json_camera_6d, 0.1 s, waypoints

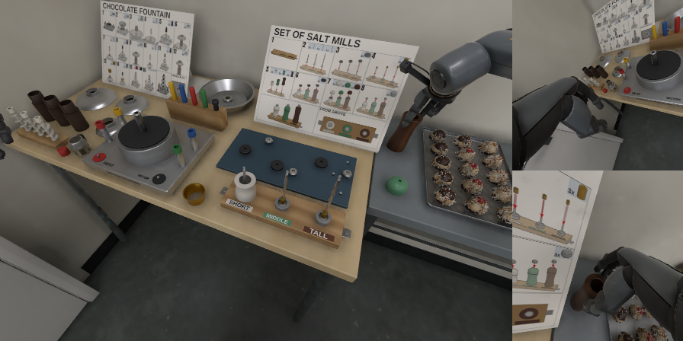R 446 -153 687, -9 57 82, 76 -50 42, 62, tips 17 8 123, 27 86 125, 6 86 125, -13 40 66. L -452 -46 422, -2 65 76, 47 67 -57, 10, tips 16 -28 123, 25 -65 125, 6 -43 74, -13 -40 67. Base. Head 0 49. Camera 1392, 0 -66 -75
{"right": {"position": [0.446, -0.153, 0.687], "rotation": [-0.649, -0.657, 0.384, 0.756, -0.499, 0.424], "gripper": 0.062, "thumb": [0.017, 0.008, 0.123], "index": [0.027, 0.086, 0.125], "middle": [0.006, 0.086, 0.125], "ring": [-0.013, 0.040, 0.066]}, "left": {"position": [-0.452, -0.046, 0.422], "rotation": [0.882, -0.344, 0.321, 0.471, 0.674, -0.569], "gripper": 0.010, "thumb": [0.016, -0.028, 0.123], "index": [0.025, -0.065, 0.125], "middle": [0.006, -0.043, 0.074], "ring": [-0.013, -0.040, 0.067]}, "base": [0.000, 0.000, 0.000], "head": [0.000, 0.851]}

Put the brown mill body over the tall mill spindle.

{"right": {"position": [0.446, -0.151, 0.689], "rotation": [-0.654, -0.654, 0.379, 0.751, -0.504, 0.427], "gripper": 0.062, "thumb": [0.017, 0.008, 0.123], "index": [0.027, 0.087, 0.125], "middle": [0.006, 0.086, 0.125], "ring": [-0.013, 0.041, 0.065]}, "left": {"position": [-0.451, -0.046, 0.422], "rotation": [0.882, -0.344, 0.322, 0.471, 0.675, -0.569], "gripper": 0.010, "thumb": [0.016, -0.028, 0.124], "index": [0.025, -0.066, 0.125], "middle": [0.006, -0.044, 0.074], "ring": [-0.013, -0.040, 0.067]}, "base": [0.000, 0.000, -0.001], "head": [-0.009, 0.850]}
